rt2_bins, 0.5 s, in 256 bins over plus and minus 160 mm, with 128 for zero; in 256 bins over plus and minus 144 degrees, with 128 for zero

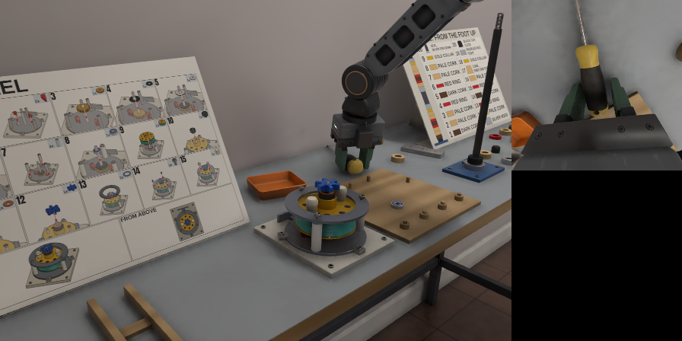R 603 -12 773, 15 -9 -98, -54 -84 0, 43. Base. Camera 57 778 1119, 68 -63 -36, -68 -73 -1

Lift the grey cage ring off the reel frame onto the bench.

0 128 128 140 128 128 128 112 128 128 128
